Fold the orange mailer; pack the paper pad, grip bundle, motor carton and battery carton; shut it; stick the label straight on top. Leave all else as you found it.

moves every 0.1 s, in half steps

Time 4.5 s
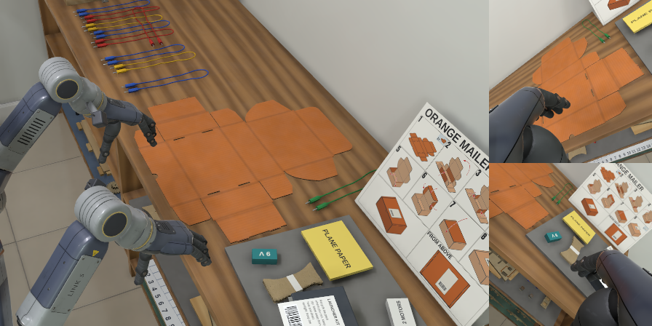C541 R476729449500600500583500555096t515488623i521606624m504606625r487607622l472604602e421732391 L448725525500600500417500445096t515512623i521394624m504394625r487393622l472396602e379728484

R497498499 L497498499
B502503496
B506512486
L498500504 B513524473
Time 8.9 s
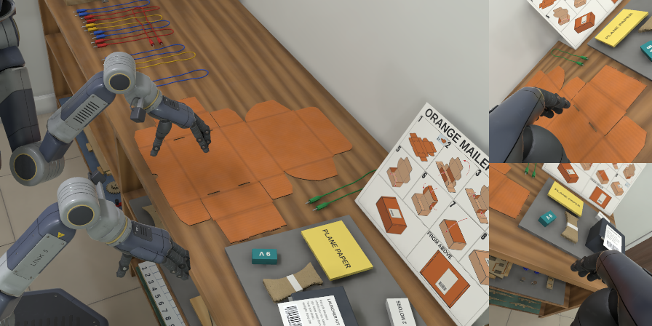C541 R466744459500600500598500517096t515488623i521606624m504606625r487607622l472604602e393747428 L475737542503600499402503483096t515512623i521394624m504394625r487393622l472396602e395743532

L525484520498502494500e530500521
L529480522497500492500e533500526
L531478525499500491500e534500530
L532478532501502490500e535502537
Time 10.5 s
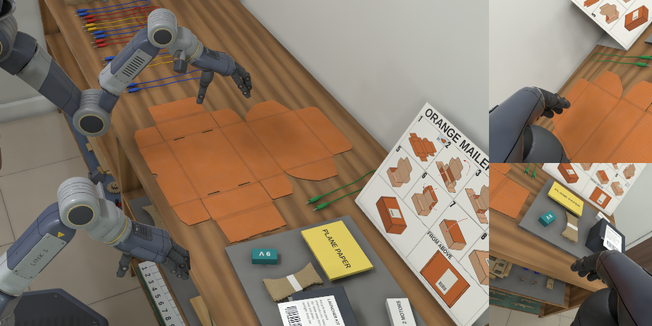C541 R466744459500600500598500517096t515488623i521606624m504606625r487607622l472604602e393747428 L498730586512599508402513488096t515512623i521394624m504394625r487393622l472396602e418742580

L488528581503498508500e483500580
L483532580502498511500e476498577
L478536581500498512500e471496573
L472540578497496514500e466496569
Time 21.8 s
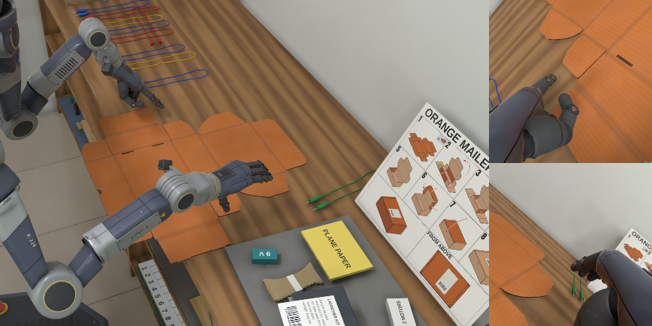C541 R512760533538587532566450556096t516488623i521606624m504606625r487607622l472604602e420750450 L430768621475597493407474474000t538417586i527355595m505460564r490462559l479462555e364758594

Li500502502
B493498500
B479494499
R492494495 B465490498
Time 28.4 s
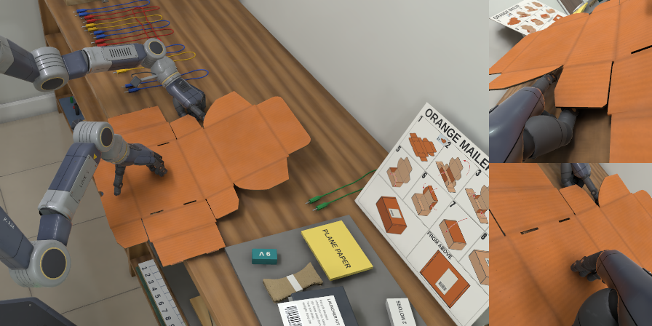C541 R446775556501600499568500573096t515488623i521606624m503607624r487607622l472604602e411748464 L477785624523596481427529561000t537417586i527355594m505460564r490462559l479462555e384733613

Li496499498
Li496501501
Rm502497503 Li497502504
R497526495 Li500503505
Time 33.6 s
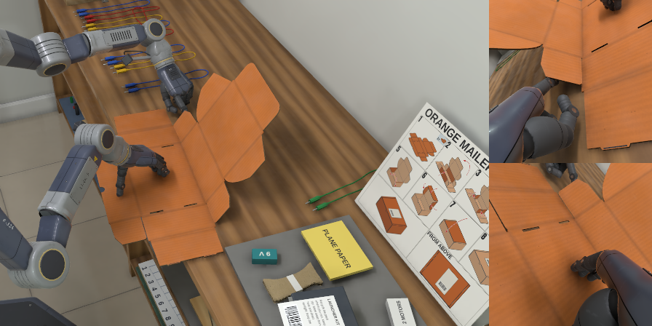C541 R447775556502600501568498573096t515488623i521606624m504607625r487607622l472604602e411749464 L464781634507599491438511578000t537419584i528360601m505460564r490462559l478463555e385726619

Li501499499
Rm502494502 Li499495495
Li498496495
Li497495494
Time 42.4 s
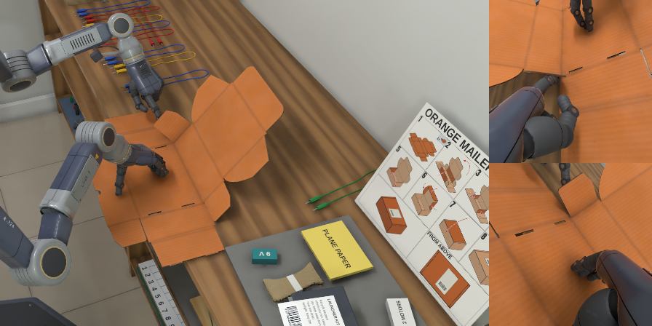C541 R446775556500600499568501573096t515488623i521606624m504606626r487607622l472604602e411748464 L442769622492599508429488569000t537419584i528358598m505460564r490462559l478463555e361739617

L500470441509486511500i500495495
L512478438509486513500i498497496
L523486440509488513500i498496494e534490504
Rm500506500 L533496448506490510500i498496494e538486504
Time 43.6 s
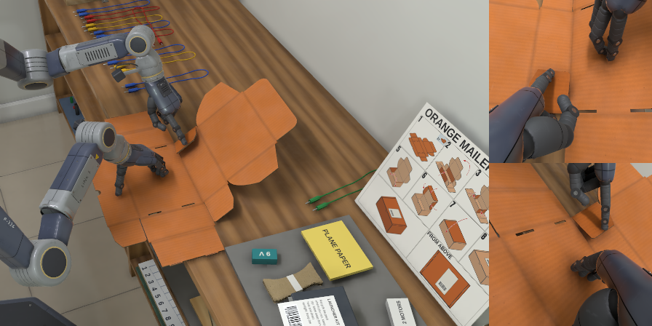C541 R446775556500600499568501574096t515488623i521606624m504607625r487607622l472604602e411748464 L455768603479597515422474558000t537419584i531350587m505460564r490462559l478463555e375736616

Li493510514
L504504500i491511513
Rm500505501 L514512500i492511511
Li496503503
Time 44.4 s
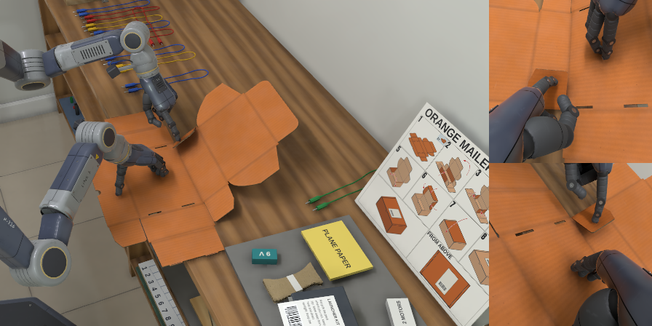C541 R446775556500600499568501574096t515488623i521606624m504606625r487607622l472604602e411748464 L450765604480597515422475558000t537419584i527358598m505460564r490462559l478463555e371737616

L452488540497506495500i505496495
Rm499505500 L461498551493510493500i497499500e458504508
L472508563492512491500i493502504e463500509
L482518571491514489500e475498509
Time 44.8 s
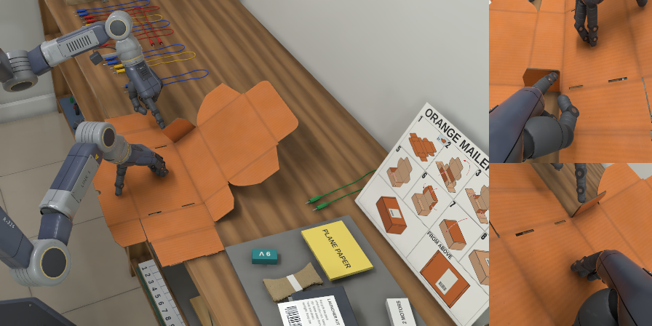C541 R446775556500600499568501573096t515488623i521606624m504607625r487607622l472604602e411748464 L442764615486598512425482564000t537419584i530355595m505460564r490462559l478463555e362738618

L490528573488516489500i497502502e487494509
R497508495494502506500 L491532570488516489500
R491484489498508504500 L479532559488512489500
R499460479502506499500 L471524536490510488500
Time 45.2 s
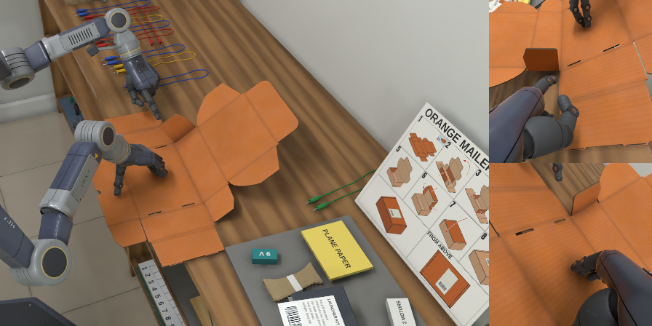C541 R446774555499600498570502572096t515488623i521606624m503611625r487607622l472604602e411748464 L439771630496600504431494573000t537419584i527357597m505460564r490462559l478463555e359738619

R523448462503494498500m500498500 L477512498492510491500
R550452444502480499500m501496500 L487500465494510494500
R568460435500472500500m501496500 L498496444498510497500
R577464431500468500500e534470457 L502496437498510497500
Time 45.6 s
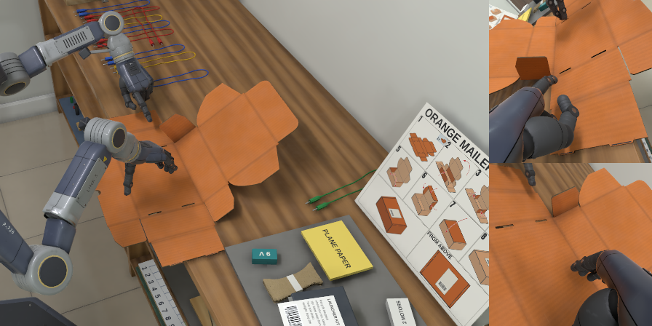C541 R455764545500600500561500580096t515488623i521606624m504608625r487607622l472604602e414746458 L437773625501600499437502578000t537419584i527357597m505460564r490462559l478463555e356741616

R576472430500468500500 L504494436496510498500
R570482424500472500500m500499500 L502492437497510499500
R559498414500476500500 L503494434497510499500e501510487
R555508408500480500500 L508496435496508498500e502510489
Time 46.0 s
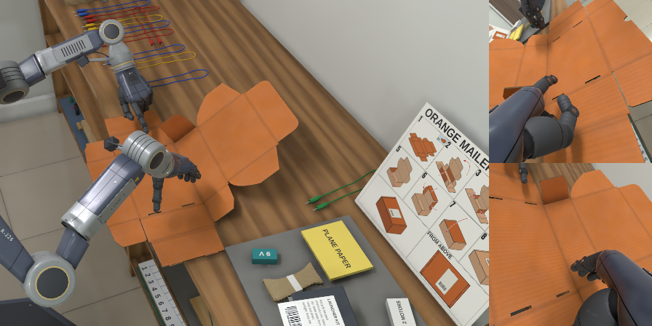C541 R471760528500600500542500591096t515488623i521606624m504607625r487607622l472604602e418741448 L438771611502600497443504582000t537419584i527357597m505460564r490462559l478463555e356744612

R554514406500482500500 L515498438
R555514405500482500500 L522500438
R555514405500480500500 L523502440
R554516406500480500500 L522504438
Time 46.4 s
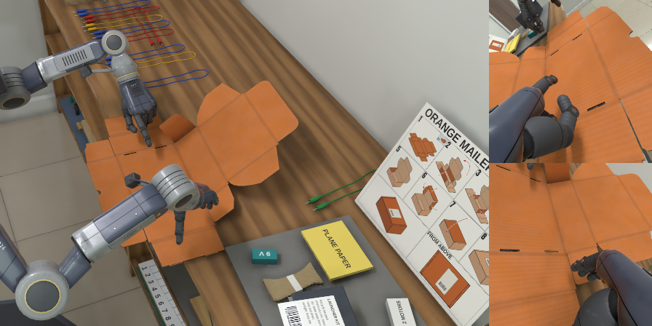C541 R483763507500600500529500596096t515488623i521606624m504606625r487607622l472604602e419739441 L442772598503600496445505583000t537419584i527357597m505460564r490462559l478463555e359747609

R552514407500482500500 L522504438
R543512422500484500500 L518502450
R523506459 L509500473
R505500490 L500500493
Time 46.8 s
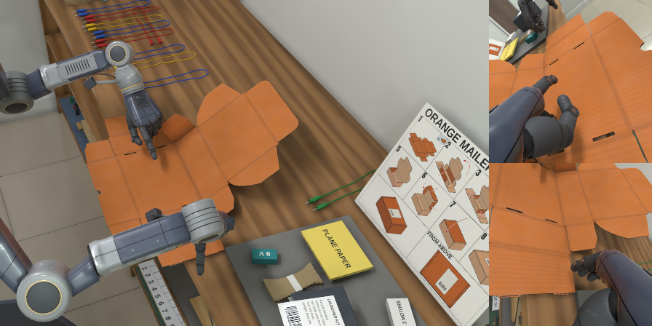C541 R492766492499600501518499598096t515488623i521606624m504606625r487607622l472604602e422734438 L446772588503600496445505583000t537419584i527357597m505460564r490462559l478463555e361748606

hold
R497498502499500498500
hold
hold
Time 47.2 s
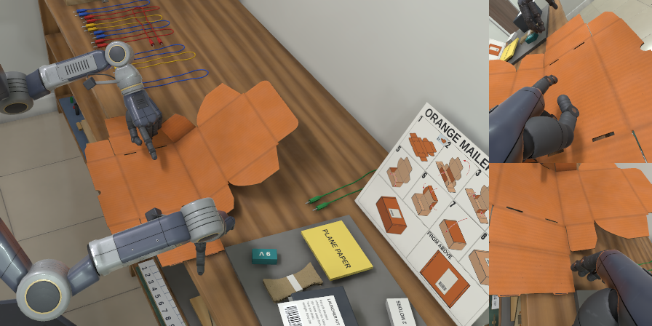C541 R492766492500600500518500598096t515488623i521606624m504606625r487607622l472604602e422734438 L446772588503600495445505583000t537419584i527357597m505460564r490462559l478463555e361748606

R499500498
L497498499
R497500499
Re504492495
hold
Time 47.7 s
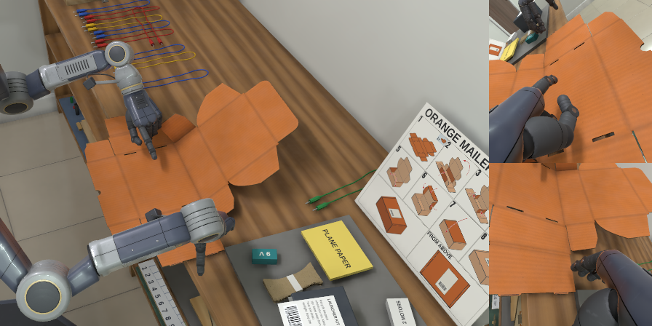C541 R492766492500600500518500598096t515488623i521606624m504606625r487607622l472604602e422733437 L446772588503600495445506583000t537419584i527357597m505460564r490462559l478463555e361748606

Rt507506502i501506498m500496500r500496500l500497501
Rt520519501i502508497m500483501r500488502l500487506
Rt520530502m499483501r499483503l496485507
Rt516537500i502507497m498488503r496483502l496485505
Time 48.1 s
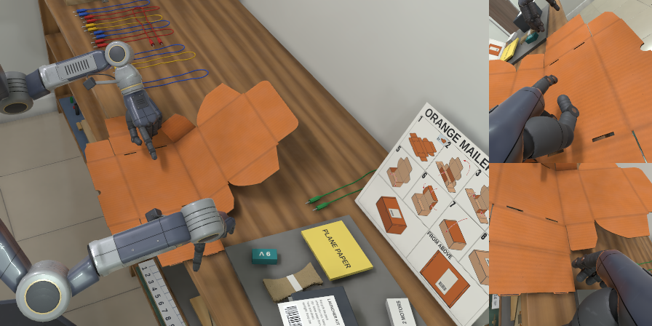C541 R492766492500600500518500598083t532504625i523612622m504593626r487596623l471594607e422733437 L446772588503600495445505583000t537419584i527357597m505460564r490462559l478463555e361748606

Rt509539494i502507496m499483498r497483501l497484504
Rt506540487i501507496m501483498r499483499l499484503
Rt503538482i501507496m502483497r501483498l500485501
Rt499534477m501484495r502484497l503485500
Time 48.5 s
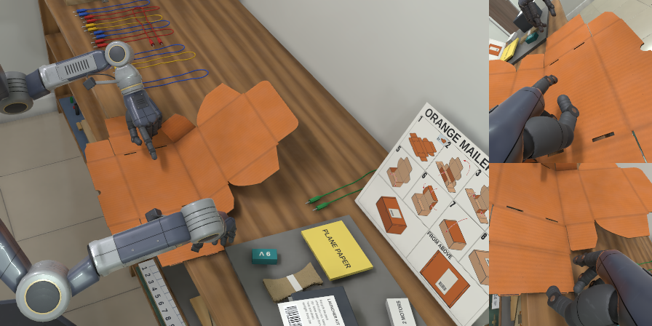C541 R492766492500600500518500598029t541552615i524618619m504574625r485574623l468574612e422733437 L446772588503600495445505583000t537419584i527357597m505460564r490462559l478463555e361748606

Rt496529475i501507496m501485495r502484496l505486499
Rt496520479i501506496m500485494r502485495l505487498
Rt497511486i501506495m500486492r502485494l505487497
Rt501504493i500506495m500487492r502486493l505487496
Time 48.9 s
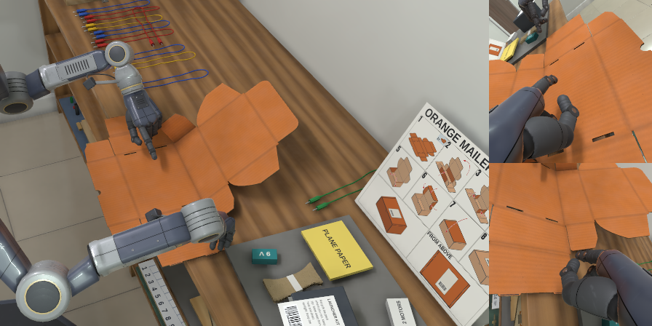C541 R492766492500600500518500598000t538582588i525625614m504555618r487555618l474557610e422733437 L446772588503600495445505583000t537419584i527357597m505460564r490462559l478463555e361748606

Rt508502493i500506495m501487491r502487492l505487495
Rt511503493i500506495m501488490r502487491l504488494
Rt510503492i501506495m501489489r502488490l503488494
Rt508504491i501506495m500490489r502489490l506489493
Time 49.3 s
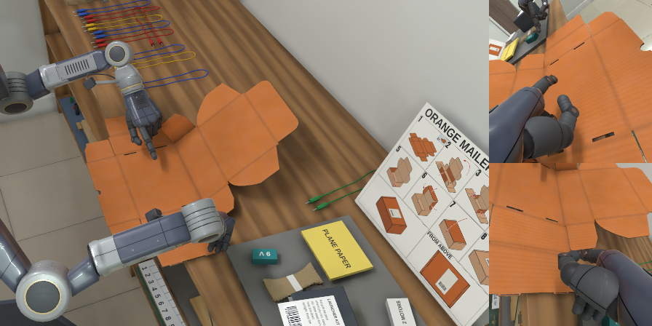C541 R492766492500600500518500598000t548585580i525628612m506540605r490538607l475543604e422733437 L446772588503600495445505583000t537419584i527357597m505460564r490462559l478463555e361748606

R497496499t506504491i501506495m500491488r501490489l507490492
Rt504504492i501506495m500492488r501491488l508492493
Ri500506495m500493488r501492488l507498496
Ri500506495m500496490r501494489l507500496
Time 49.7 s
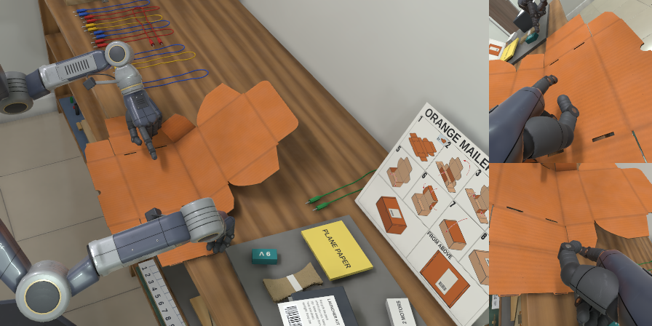C541 R492766492500600500518500598000t554590570i526633608m506529590r492526593l480531596e422733437 L446772588503600495445505583000t537419584i527357597m505460564r490462559l478463555e361748606

Rt499498504i500506495m500499493r501496491l505500496
R501502502498500501500i501505494m500501494r500499493l504500496 L504504488
R509504506492502503500i501505494m500501495r500500494l505499496 L520518461
R516508511487504501500t498498504i501506493m500501495r500500494l505499495 L533530436
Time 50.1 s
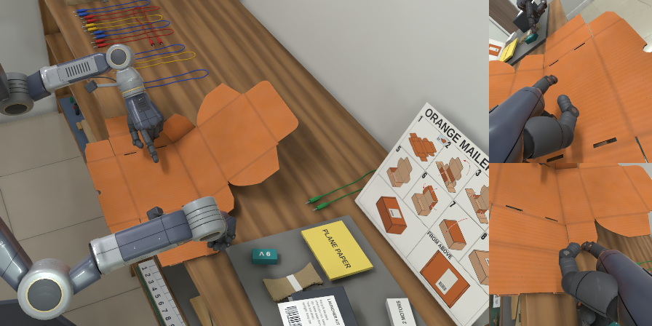C541 R493766492499600498519502598000t553588574i526639602m505528581r492524583l482530591e423732437 L448774584503600495445506583000t537419584i527357597m505460564r490462559l478463555e362748605

R519510511487504501500t498498503m500502495r500500494l505499495 L537534428e530502490
R518508510488504503500t497498503m500502495r499501495 L532532439
R516506511487506501500t497498503m500502496r499501495l504500496 L515532469502500499500
R518506512487506501500t497499503m500503496r499502495l504500495 L501532490
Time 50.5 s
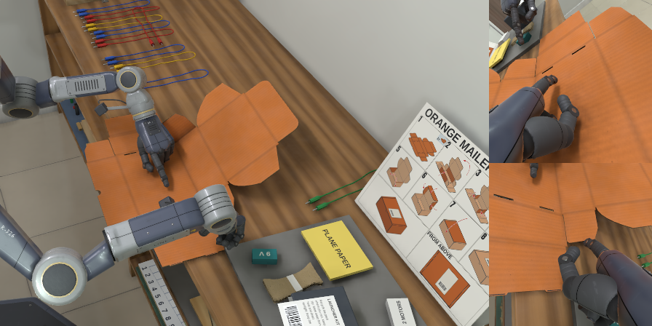C541 R497769494497599488522513597000t550586578i527644597m506531575r492525576l483529588e428728442 L454782572502600496445505583000t537419584i527357597m505460564r490462559l478463555e367749603

R518508512487504501500t497499503m500503496r500502495 L497530499
R516518514488504503500t497499503m500503496r500502496l504500495 L498526501
R516544518t497499503m500503496r499502496l504500495 Lm501499500
R511554531t497499503m500503496r499502496l503500495 L498520501t501500500i500501501
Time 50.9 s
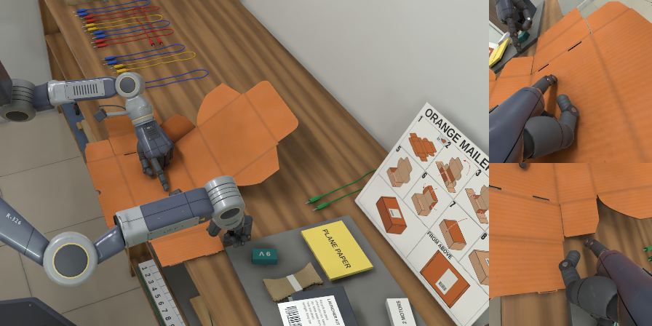C541 R501774497494598480524521595000t546585581i527644597m506534570r492528570l483528583e432724448 L454784572505600495445507583000t537418583i527356596m505460564r490462559l478463555e366750601

R490534551499500498500t497499502m500503496r499502496l503500495 Li499501502m501498500
R470504553t497499502m500503497r499503496l503500495 Lm501498501
R455484519t497499502m500503497r499503497l502500495 Lm501498502
R444474502t497499502i511506493m500503498r499503497l502500495 Li500502502m501499504
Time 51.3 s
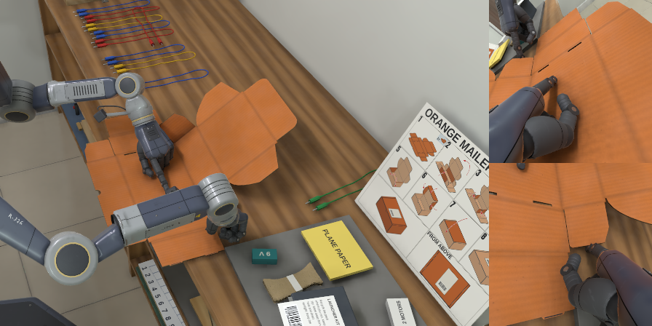C541 R497776503495598480527521594000t542584584i517639601m505538565r491531564l484528577e430728449 L454784571505600495445507583000t537418583i526356597m506459562r490462559l478463555e366750601

R445460507t497500502i513507492r499503497l501500495
R449452521497494502500t497500501i513507491r500503497l501500495e497498485
R452454536493492504500i513506492r500503497l501500496
R461460539492496503500i513504493r500503497l501501496 L498520504t504500499i501500500m498500502
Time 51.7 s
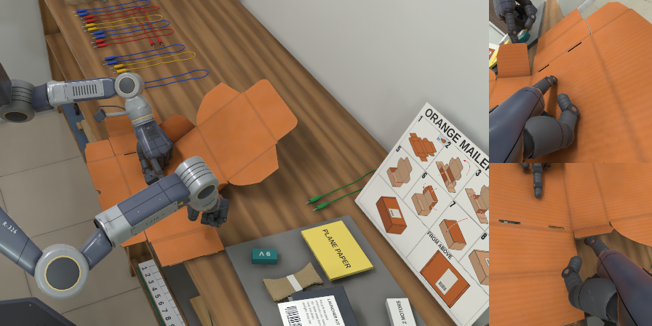C541 R486767507494598479525522594000t539583586i529646593m505540564r491535561l483528572e428729446 L454784572505600494445508583000t537418583i526357597m507460563r490462559l478463555e365750601

R465470549494498502500i509501497l500501496 Li501500499m497500502
R472480556i503499502l500501496 Li502500499m497500502
R482494561497498502500i492495508l500501496 Lt502500499i501500498m497500502
R494506561i487495508l500502496 Li500500499m499499502
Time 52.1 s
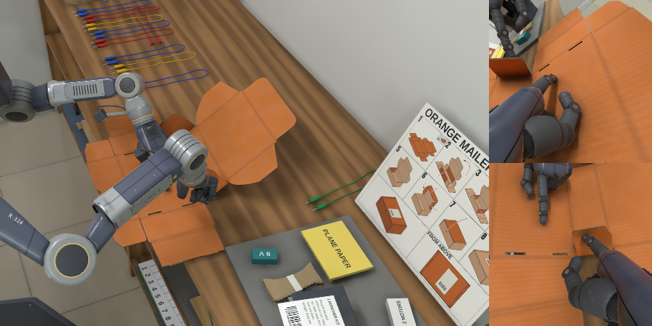C541 R481763518494597476524525594000t538583586i534645594m505540564r491537558l482529567e431728452 L455784572506600495445507583000t542418582i528357596m503460564r490462559l478463555e366750601

R507514555i487491511 Li499500501m501499502
R513520546i487496504l500502497 Lm504498501
R514526536i491503495l500502497 Lt499500500m503498501
R515526526i497505494l500502496 Lm503497501
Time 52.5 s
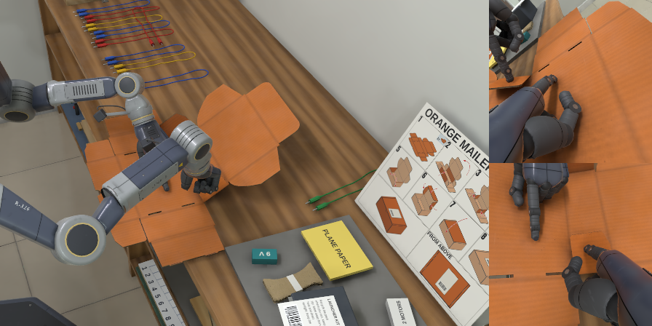C541 R483767529493597475524526594000t538583586i518639602m505540564r491537558l481531563e433725460 L454784572505600495445507583000t542418581i527356596m506460564r490462559l478463555e365750601

R515526519i507505495l500502497 Lm503498502
R509516511i513505495l500502497 Lt500500501i500501501m502498502
R497490495i513504495l500502497 Lm500500503
R488470477i513503494l500502497 Lm497501503
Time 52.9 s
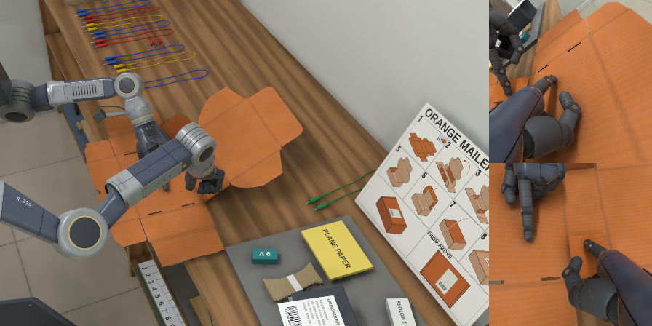C541 R484769531494597475524526594000t538583586i528644597m505540564r491537558l480533559e433725462 L454784572506600495445507583000t542418582i527356597m508459563r490462559l478463555e365750601

R484466460i510503494l500502497e497504459 Li500501501m497502504
R485470450i504504494l500503497e496504453 Lm497501504
R491474442500500500500i495505494l499503498 Li500502502m497500503
R499484439i491502498l499502498 Li499501501m498498501
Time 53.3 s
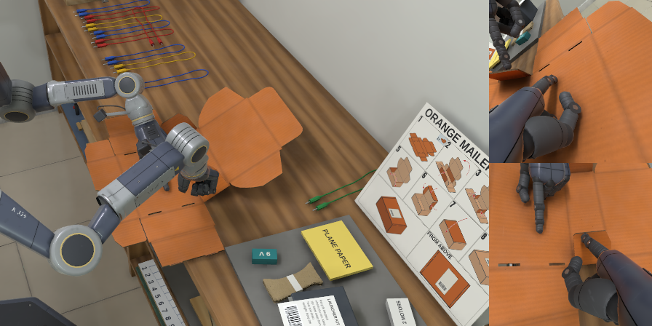C541 R481762521494597476524525594000t538583586i535647592m505540564r491537558l479536556e432727453 L455784572506600495445507583000t542418582i527357597m504461566r490462559l478463555e365750601

R509494437503500501500i492498503l500501499 Lm499496499
R520506435i496496505 Lm502496499
R532516434503500501500i498497504 Li498500501m503496499
R528526437506500498500 L496512500m503497499
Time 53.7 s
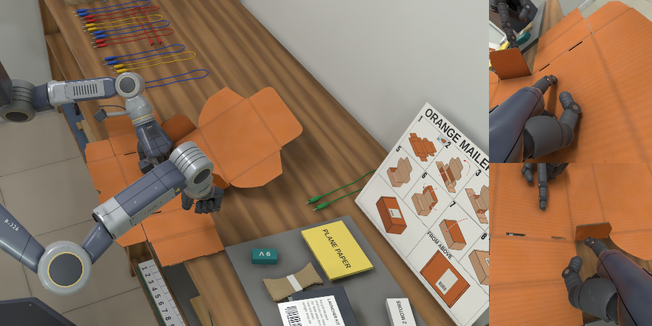C541 R485763506494597478524523594000t538583586i527644595m505540564r491537558l479537555e429729445 L455784572505600495445507583000t542418582i526357597m505458563r490462559l478463555e366750601

R509534440517500496500 L497490499m503499501
R491536442526500493500 L498466501i500501501m503503502
R482536443528500492500 L497446499i502497496m501504501
R483530451525500494500 L494448499i502498497m499503500
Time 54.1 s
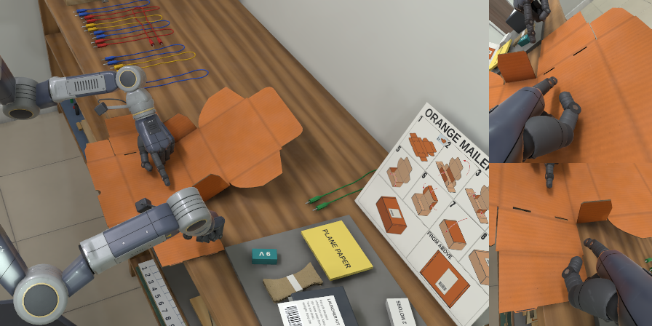C541 R485771494499600494525506597000t538583586i527644597m505540564r491537558l479537555e417739437 L454778572503600496445505583000t542418582i526357597m508459564r490462559l478463555e367749603

R491516475 L497472499i501500500m498501500
R497504495503500498500 Li500502502m498500500
Re501494494
hold
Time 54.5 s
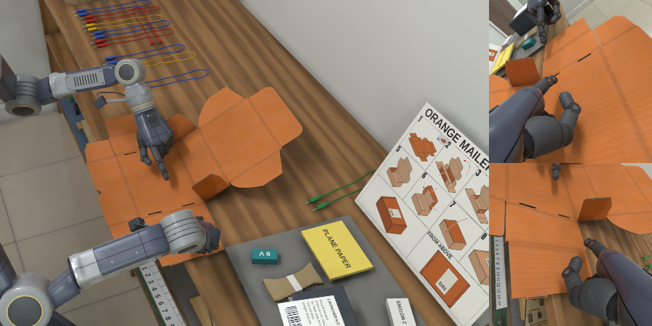C541 R484773491501600500525499597000t538583586i527644597m505540564r491537558l479537555e413741435 L454775572503600496445505583000t542418582i527357597m506460564r490462559l478463555e368748604

hold
hold
L497498499 B497500499
B487502495
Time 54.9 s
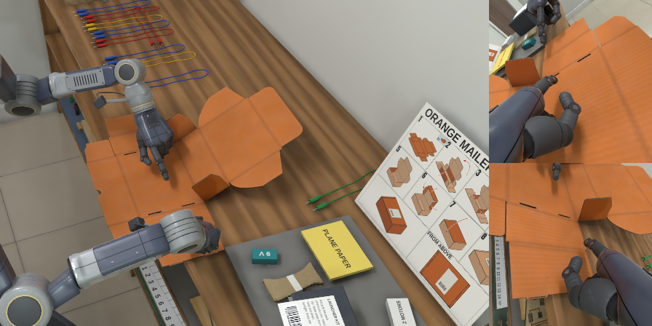C541 R484774491500600500525500597000t538583586i527644597m505540564r491537558l479537555e412741435 L454775572503600496445505583000t542418582i527357597m506460564r490462559l478463555e368748604

B472505490
B459508485
B451509483
B450509483
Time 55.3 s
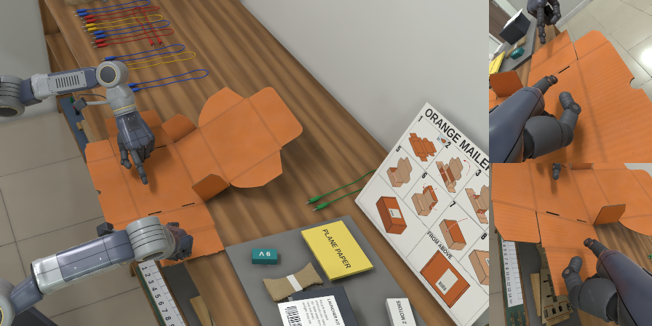C541 R466773485501600500529500596000t538583586i527644597m505540564r491537558l479537555e393741432 L440774567503600496448505585000t542418582i527357597m506460564r490462559l478463555e355748603

B457507485
B470505489
B486503494
hold
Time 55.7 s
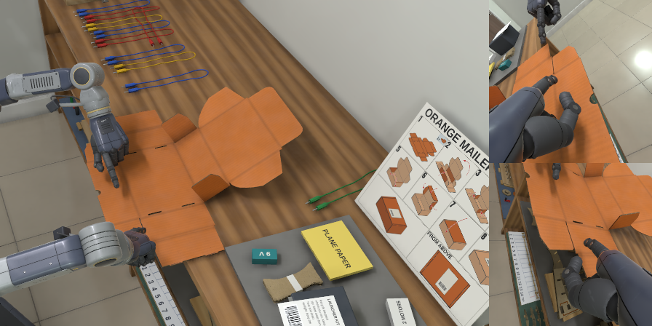C541 R451773481501600500532500595000t538583586i527644597m505540564r491537558l479537555e376741431 L427774564503600496451505587000t542418582i527357597m506460564r490462559l478463555e345748602

hold
hold
hold
R492494498
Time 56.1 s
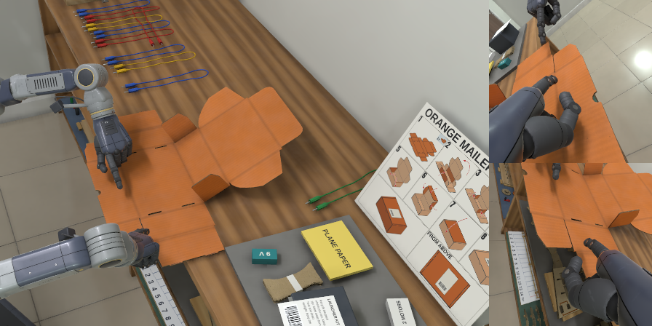C541 R452774482500600500532500595000t538583586i527644597m505540564r491537558l479537555e377741431 L429775564502600496451505587000t542418582i527357597m506460564r490462559l478463555e345748602

hold
hold
hold
hold
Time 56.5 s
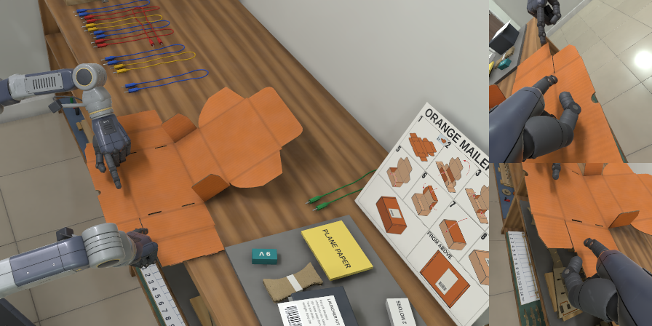C541 R452773481500600500532500595000t538583586i527644597m505540564r491537558l479537555e377741431 L428775564502600496451505587000t542418582i527357597m506460564r490462559l478463555e345748602

R458502520 L540504500500504500500
R418506539 L585510500500506500500
R404510547 L603510501500508500500
R406510546 L603510501499508498500
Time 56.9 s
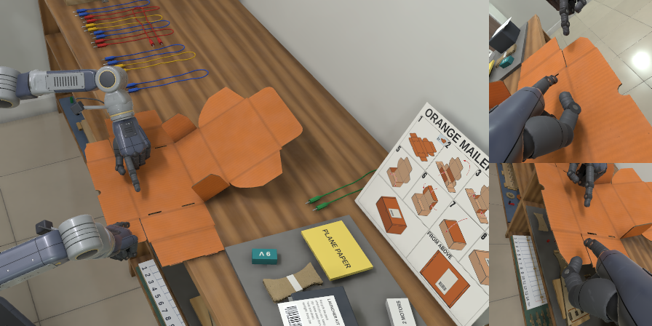C541 R439775488501600500532500595000t538583586i527644597m505540564r491537558l479537555e366748433 L443777564501600496455505589000t542418582i527357597m506460564r490462559l478463555e359740604

R412520545 L601510502499508498500
R418532543503500501500 L595512500501506497500
R427550542507502500500 L563520498501504497500
R441564541509504499500 L525528498
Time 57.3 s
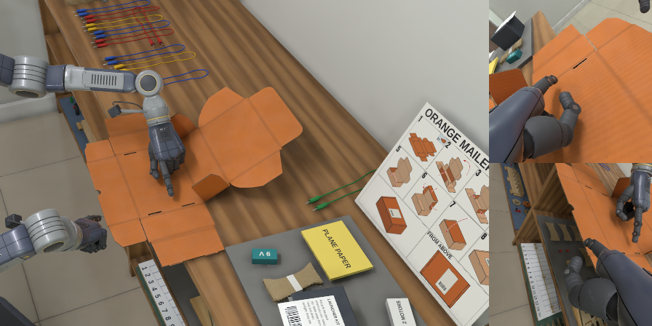C541 R421782498501600503533497594000t538583586i527644597m505540564r491537558l479537555e349757442 L462780564501600495459505591000t542418582i527357597m506460564r490462559l478463555e377729597

R470562538 L506534501
R503554534e501500502 L500536500
R532536534500500500500e549488473 L500526500
R547512536e572482468 Lm500499501
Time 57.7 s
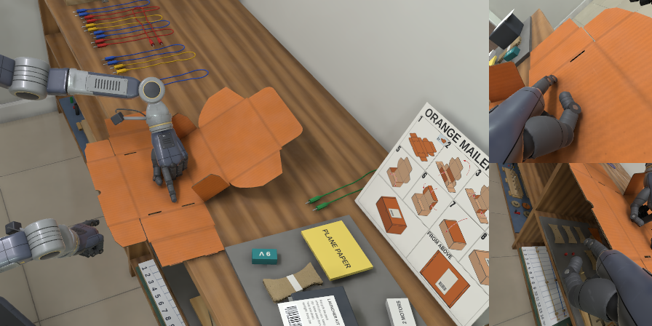C541 R420793506502600505534495594000t538583586i527644597m505540564r491537558l479537555e346758445 L463784564504600494460507591000t542418582i527356597m505461563r490462559l478463555e379729595

R536484529e560482478 L497522502m500498502
R516460518 Li500501501m500497503
R504442507497500499500 Lm500497504
R504432502494502502500 Lm501497506
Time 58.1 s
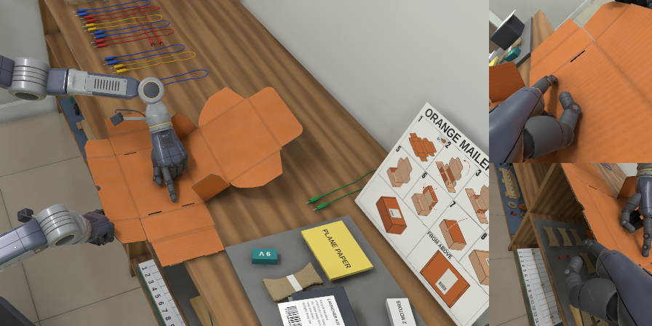C541 R425787510502600503534496594000t538583586i527642599m505540564r491537558l479537555e356755441 L463784564505600494460508591000t542418582i527357597m505459563r490462559l478463555e378729595

R515428505492502503500i499503496 Lm501498506
R527430509492502503500i497505493 Lm501498507
R538436514493500504500i496505493 Lm500499506
R544444517492500505500i495506491 Lm500500505
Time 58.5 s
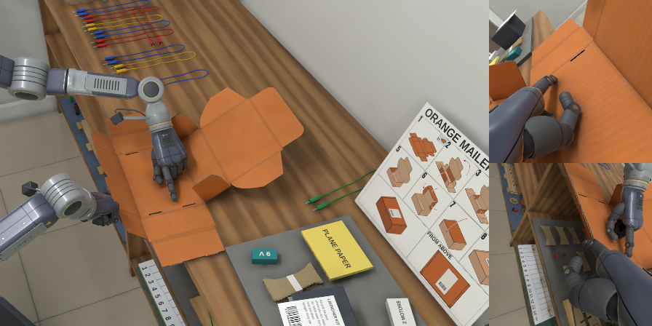C541 R429773512499600496534504594000t538583586i527642598m505540564r491537558l479537555e371748440 L464784564505600493459508591000t542418582i527357597m506459566r490462559l478463555e378729595

R551454520491502504500i495507490 Lm499501502
R555464522491502504500i496507492 Lm498500500
R556476524489502505500i497502499 Li500499500m498499497
R556488524488502503500i498499503 Lm499498496
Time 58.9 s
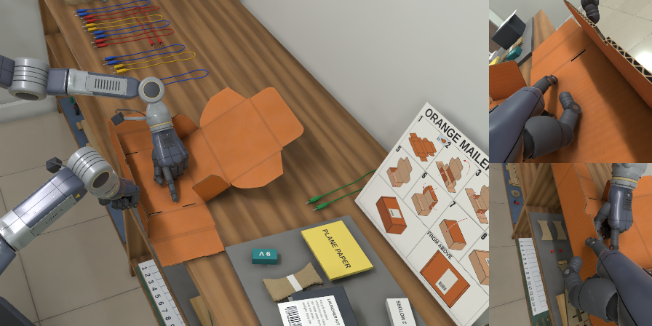C541 R440766516495599487533514593000t538583586i526645595m505540564r491537558l479537555e387737444 L464784564505600493459508591000t542418582i527357597m504461565r490462559l478463555e378729595

R553500523488502503500i499498502 Lm500497496
R545510518491502504500i500498502 Lm501498497
R511504502498502501500i499502497 Lm502499500
R475492483507504496500i498505494e479520468 Li500499498m503501502
